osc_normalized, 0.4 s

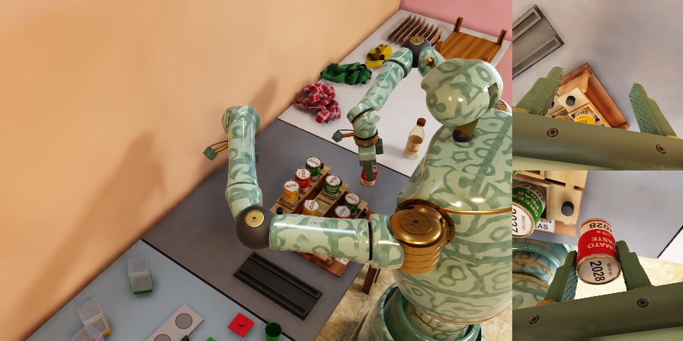R 342 -159 147, -22 -12 -97, 47 -88 0, 44. L 584 168 221, 0 0 -100, 71 -71 0, 80. Base. Camera 38 891 1142, 41 -59 -70, -81 -58 2

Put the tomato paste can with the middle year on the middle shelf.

[0.176, 0.392, 0.395, -0.001, -0.002, 0.155, 0.37, 0.000, 0.000, 0.000, 0.000, 0.000, 0.000, -0.45, 0.000, 0.000, 0.000]
